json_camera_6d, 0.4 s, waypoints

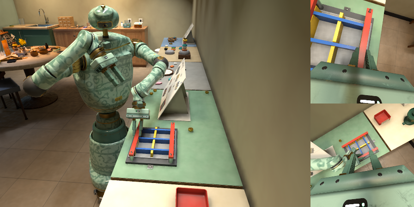R -156 -95 904, 60 79 11, -40 42 -81, 40. L -89 146 1039, -5 99 -16, -99 -3 10, 19. Base. Camera 652, -2 -89 -45
{"right": {"position": [-0.156, -0.095, 0.904], "rotation": [0.686, -0.448, -0.573, -0.404, 0.420, -0.812], "gripper": 0.040}, "left": {"position": [-0.089, 0.146, 1.039], "rotation": [-0.098, -0.164, -0.982, -0.994, -0.034, 0.105], "gripper": 0.019}, "base": [0.000, 0.000, 0.000]}

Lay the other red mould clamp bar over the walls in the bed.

{"right": {"position": [-0.156, -0.096, 0.904], "rotation": [0.686, -0.448, -0.573, -0.404, 0.420, -0.813], "gripper": 0.040}, "left": {"position": [-0.088, 0.145, 1.039], "rotation": [-0.096, -0.156, -0.983, -0.994, -0.037, 0.103], "gripper": 0.040}, "base": [0.000, 0.000, 0.000]}
